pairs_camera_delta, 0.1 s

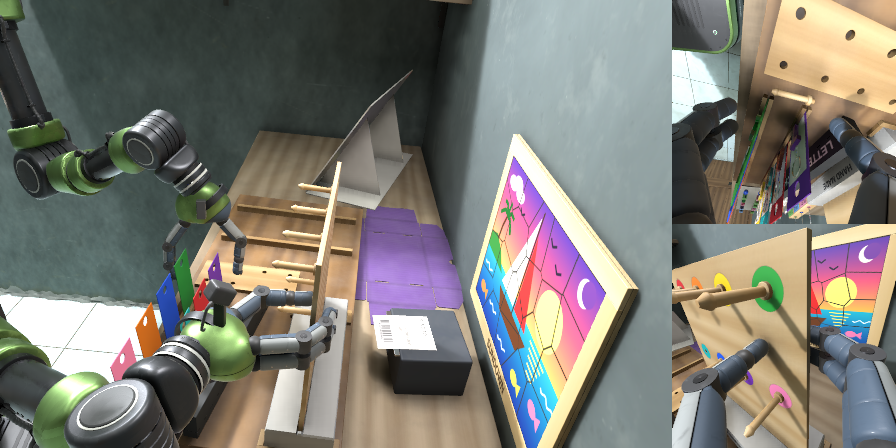R -26 102 589, 84 -20 50, 53 47 -71, 30, tips 0 -24 146, 12 23 147, -12 23 147. L -228 77 896, -4 95 30, 99 -1 16, 90, tips 0 54 145, 12 -53 147, -12 -53 147. Base. Camera 614, 9 -86 -50

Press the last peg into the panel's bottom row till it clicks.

R: position x=+0 y=+0 z=+0 grip=-1 thumb thumb_x=+0 thumb_y=+0 thumb_z=+0 index index_x=+0 index_y=+0 index_z=-1 middle middle_x=+0 middle_y=+0 middle_z=+0 | L: position x=-1 y=+20 z=+7 rotation rx=-0.1 ry=+0.1 rz=-0.2 grip=+1 thumb thumb_x=+0 thumb_y=-1 thumb_z=+0 index index_x=+0 index_y=+0 index_z=+0 middle middle_x=+0 middle_y=+0 middle_z=+0 | base forward=+0 left=+0 turn_left=+0.0
